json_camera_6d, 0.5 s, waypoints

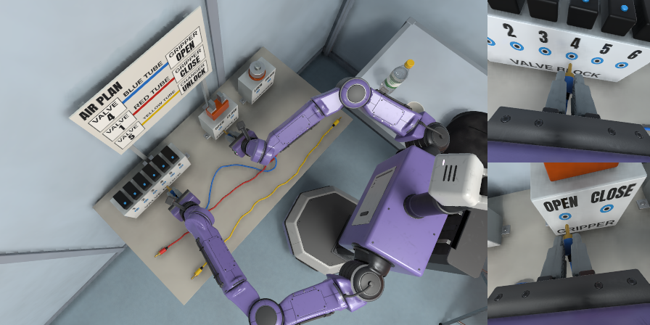R -50 -101 1162, -54 -32 78, 69 -70 19, 14. L -260 113 1106, -58 -37 73, 69 -70 19, 14. Base. Camera 1188, 0 -25 -97
{"right": {"position": [-0.050, -0.101, 1.162], "rotation": [-0.486, -0.635, -0.601, 0.687, -0.703, 0.187], "gripper": 0.014}, "left": {"position": [-0.260, 0.113, 1.106], "rotation": [-0.445, -0.608, -0.658, 0.686, -0.704, 0.185], "gripper": 0.014}, "base": [0.000, 0.000, 0.000]}

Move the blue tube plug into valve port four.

{"right": {"position": [-0.063, -0.113, 1.165], "rotation": [-0.503, -0.639, -0.582, 0.680, -0.708, 0.189], "gripper": 0.000}, "left": {"position": [-0.270, 0.102, 1.109], "rotation": [-0.452, -0.612, -0.648, 0.686, -0.703, 0.186], "gripper": 0.000}, "base": [0.000, 0.000, 0.000]}
